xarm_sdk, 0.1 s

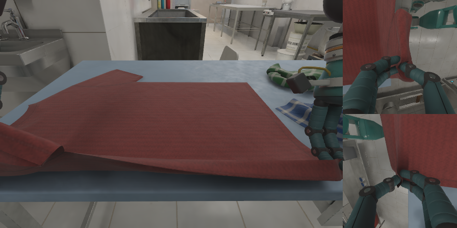R 361 -253 862, -48 -1 -88, 88 0 -48, 0, tips 0 -7 143, 12 8 145, -12 8 145. L 351 236 952, -25 0 -97, -97 1 25, 0, tips 0 6 142, 12 -6 145, -12 -8 145. Base. Head 0 34. Camera 197 0 1062, 82 0 -57, 0 -100 0
right.set_servo_cartesian([361.3, -252.9, 862.3, -151.4, 0.4, 90.1])
right.set_gripper_position(0)
right.move_thumb(0.0, -6.8, 142.8)
right.move_index(11.5, 8.0, 144.7)
right.move_middle(-11.5, 7.8, 144.6)
left.set_servo_cartesian([350.7, 236.4, 952.1, 165.2, -0.1, -90.5])
left.set_gripper_position(0)
left.move_thumb(0.0, 5.8, 142.3)
left.move_index(11.5, -6.5, 144.5)
left.move_middle(-11.5, -7.5, 144.5)
base.move(0.0, 0.0, 0.0)
head.move(-0.1, 34.4)

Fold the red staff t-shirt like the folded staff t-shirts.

right.move_thumb(0.0, 10.8, 132.4)
right.move_index(11.5, -5.9, 138.5)
right.move_middle(-11.5, -6.0, 138.4)
left.set_servo_cartesian([350.6, 236.6, 952.1, 165.3, 0.0, -90.5])
left.move_thumb(0.0, -11.2, 132.3)
left.move_index(11.5, 7.0, 138.0)
left.move_middle(-11.5, 7.3, 137.4)
base.move(4.5, 0.0, 0.0)
